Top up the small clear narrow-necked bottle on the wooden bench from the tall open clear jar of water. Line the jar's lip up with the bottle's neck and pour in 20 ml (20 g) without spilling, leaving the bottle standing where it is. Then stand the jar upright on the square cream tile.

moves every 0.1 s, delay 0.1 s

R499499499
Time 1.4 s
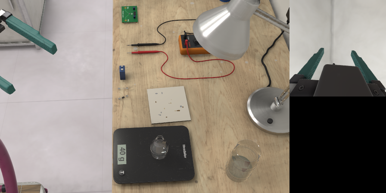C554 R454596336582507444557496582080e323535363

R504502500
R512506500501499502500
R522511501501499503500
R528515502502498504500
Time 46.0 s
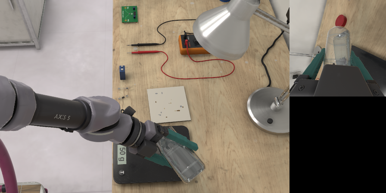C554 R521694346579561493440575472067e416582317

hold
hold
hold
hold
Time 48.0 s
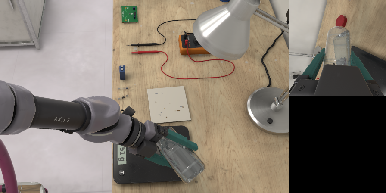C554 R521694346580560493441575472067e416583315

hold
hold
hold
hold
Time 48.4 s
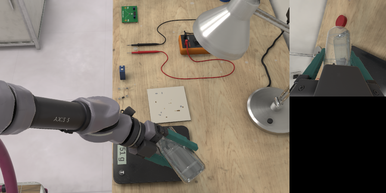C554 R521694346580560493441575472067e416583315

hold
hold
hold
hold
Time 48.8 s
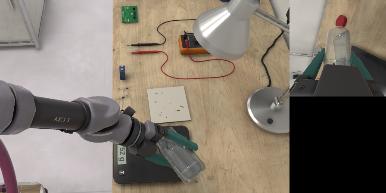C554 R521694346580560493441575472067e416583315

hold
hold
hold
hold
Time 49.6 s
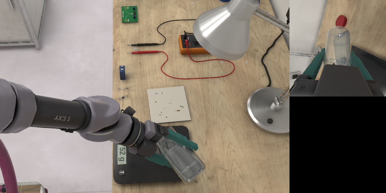C554 R521694346580560492441575471067e416583316

hold
hold
hold
hold
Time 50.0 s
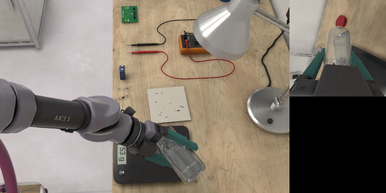C554 R521694346580560492441575471067e416583316

hold
R499497499e501497504
Re501497505
R499498500
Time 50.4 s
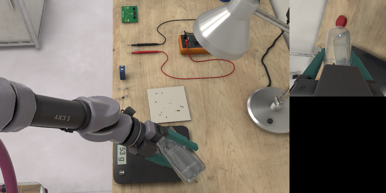C554 R521694346580560492441575471067e416583316

hold
hold
hold
hold
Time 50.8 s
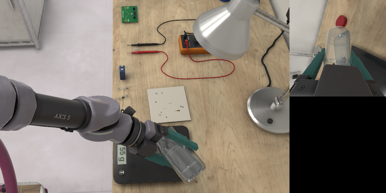C554 R521694346580560492441575471067e416582317

hold
hold
hold
hold
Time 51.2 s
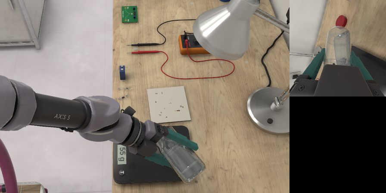C554 R521694346580560492441575471067e416582317

hold
hold
hold
hold
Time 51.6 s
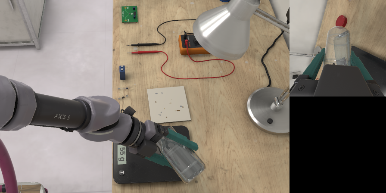C554 R521694346580560492441575471067e416582317

hold
hold
hold
hold
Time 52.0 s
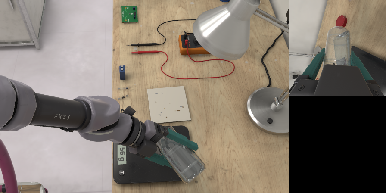C554 R521694346580560492441575471067e416582317

hold
Re500504495
R499498499500500499500
R499498499e499506492
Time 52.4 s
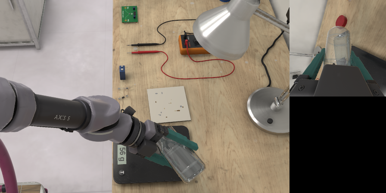C554 R521694346580560492440575471067e416583316

Re500504495
hold
hold
hold
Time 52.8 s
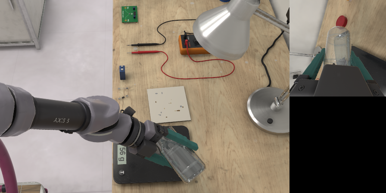C554 R521694346580559492441575471067e416584314

hold
hold
hold
hold
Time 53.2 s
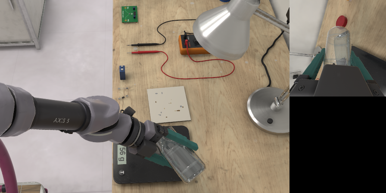C554 R521694346580559492441575471067e416584314

hold
hold
hold
hold
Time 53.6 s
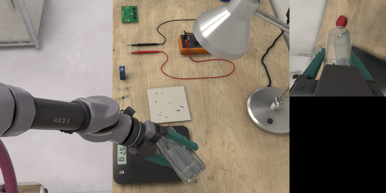C554 R521694346580559492441575471067e416584314

hold
hold
hold
hold
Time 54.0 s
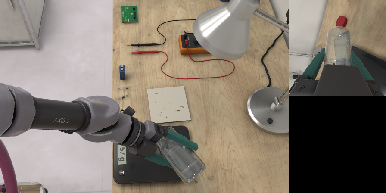C554 R521694346580559492441575471067e416584314

hold
hold
hold
hold
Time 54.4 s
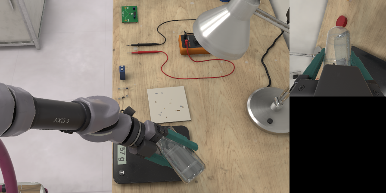C554 R521694346580559492441575471067e416584314

hold
hold
hold
hold
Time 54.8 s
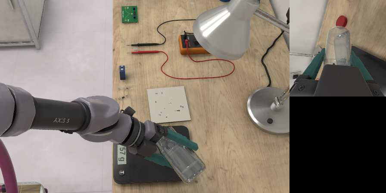C554 R521694346580559492441575471067e416584314

hold
hold
hold
hold
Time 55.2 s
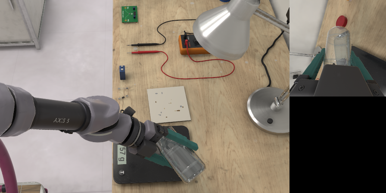C554 R521694346580559492441575471067e416584314

hold
hold
R499498500499500500500
hold
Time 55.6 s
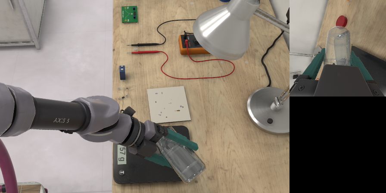C554 R521694346580560492441575471067e416584314

hold
R499499499
hold
hold
